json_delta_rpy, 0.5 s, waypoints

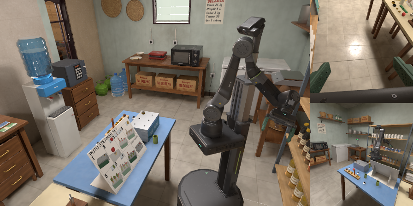R -45 392 391, 69 48 -54, 68 -69 25, 110. Base. Camera 724 982 998, -23 -85 -47, -96 28 -4

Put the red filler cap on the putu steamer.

{"arm": {"position": {"x": 0.0, "y": -0.1, "z": 0.1}, "rotation": {"roll": 0.1, "pitch": 0.0, "yaw": 0.0}}, "base": {"forward": 92.4, "left": 55.3, "turn_left": -8.6}}
